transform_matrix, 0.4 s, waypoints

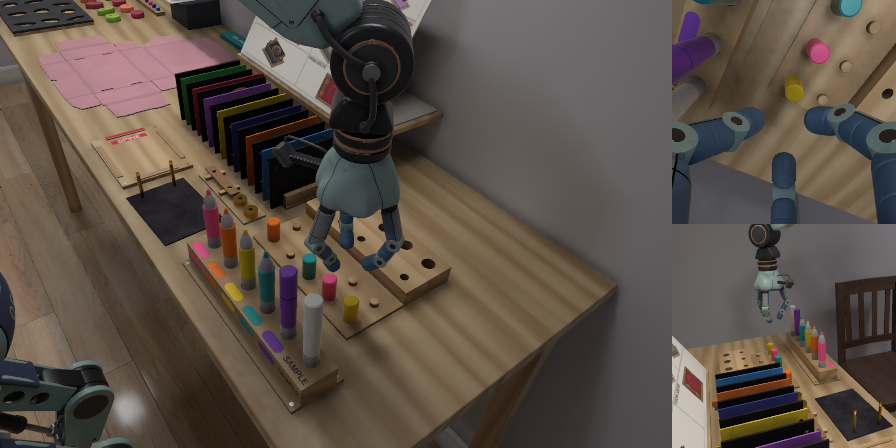R 434 -298 133, 0 0 -100, 100 5 0, 32, tips 0 -24 147, 21 12 147, -21 12 147. Base. Camera 149 -650 559, 45 62 -64, 83 -55 6
matrix: -0.053 0.999 0.001 0.434 0.999 0.053 0.004 -0.298 0.004 0.001 -1.000 0.133; gripper: 0.032; thumb: 0.000 -0.024 0.147; index: 0.021 0.012 0.147; middle: -0.021 0.012 0.147
base: 0.000 0.000 0.000

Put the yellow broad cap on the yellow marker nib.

matrix: -0.053 0.999 -0.005 0.449 0.999 0.053 0.006 -0.297 0.006 -0.004 -1.000 0.057; middle: -0.022 0.012 0.147
